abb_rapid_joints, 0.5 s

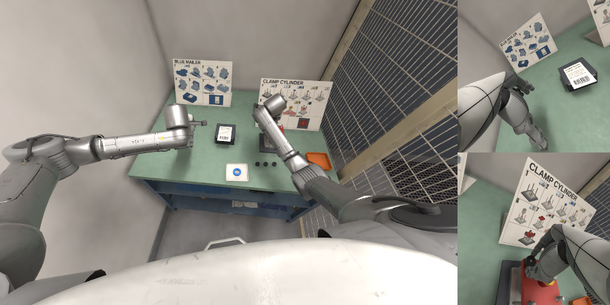R joints 31 18 -13 80 -5 -84 58, 725 -346 138, 0 2 -100, 76 -65 -1, 13, tips 15 30 134, 16 72 135, 7 47 80, -11 44 71. L joints 59 42 -77 112 29 -79 88, 643 82 209, 0 0 -100, -100 0 0, 104, tips 9 10 133, 25 -112 135, 6 -113 135, -11 -113 131. Torso joints 867. Base. Camera 129 -12 755, 57 -9 -82, -16 -99 0
T_ROB_R: MoveAbsJ [30.7,18.1,-13.5,80.0,-5.2,-84.2,57.7], vmax, fine, tool0;
T_ROB_R: g_MoveTo 13.0;
T_ROB_R: Set_thumb [15.2,30.3,134.3];
T_ROB_R: Set_index [16.5,72.3,135.3];
T_ROB_R: Set_middle [6.6,46.7,79.5];
T_ROB_R: Set_ring [-10.6,43.5,70.6];
T_ROB_L: MoveAbsJ [59.0,41.6,-76.6,111.6,28.6,-79.1,87.8], vmax, fine, tool0;
T_ROB_L: g_MoveTo 103.7;
T_ROB_L: Set_thumb [8.8,9.9,133.1];
T_ROB_L: Set_index [24.9,-112.5,134.8];
T_ROB_L: Set_middle [6.5,-112.5,135.3];
T_ROB_L: Set_ring [-11.4,-113.2,131.3];
Set_torso [867.0];
Set_base [0.0,0.0,0.0];

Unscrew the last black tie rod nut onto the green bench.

T_ROB_R: MoveAbsJ [34.0,14.5,-13.0,73.9,-13.4,-91.3,71.5], vmax, fine, tool0;
T_ROB_R: g_MoveTo 0.0;
T_ROB_R: Set_thumb [17.2,48.3,129.4];
T_ROB_R: Set_index [18.7,55.0,130.6];
T_ROB_R: Set_middle [6.4,47.0,77.5];
T_ROB_R: Set_ring [-10.6,43.7,68.6];
T_ROB_L: MoveAbsJ [58.9,41.6,-76.6,111.8,28.5,-79.2,88.0], vmax, fine, tool0;
